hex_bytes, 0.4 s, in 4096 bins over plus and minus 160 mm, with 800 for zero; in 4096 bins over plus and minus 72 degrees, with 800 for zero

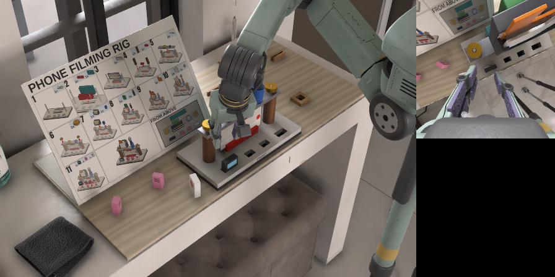R 38 883 974, -9 96 28, 95 0 30, 36. Base. Camera 1039, 0 68 74, 100 0 0

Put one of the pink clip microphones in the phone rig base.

7887027897147FEAF2B2B800800800
